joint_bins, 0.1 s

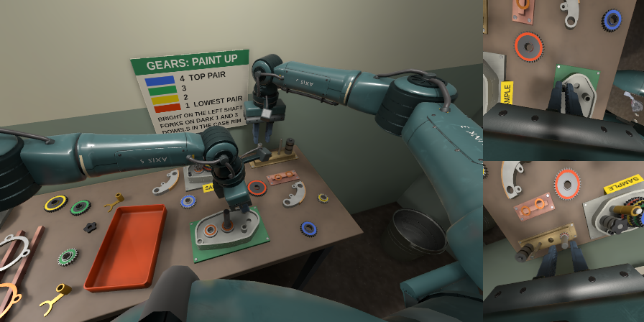R joints 89 32 -91 66 -90 87 -140, 581 -223 111, 0 0 -100, 10 99 0, 27. L joints 86 5 -100 91 -92 66 -7, 392 -110 59, -2 -24 -97, -100 5 0, 9. Torso joints 352. Base. Camera 108 -22 497, 70 -20 -69, -27 -96 0

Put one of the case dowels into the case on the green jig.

128 128 128 128 128 128 128 61 127 128 127 128 127 127 128 0 128 128 128 128
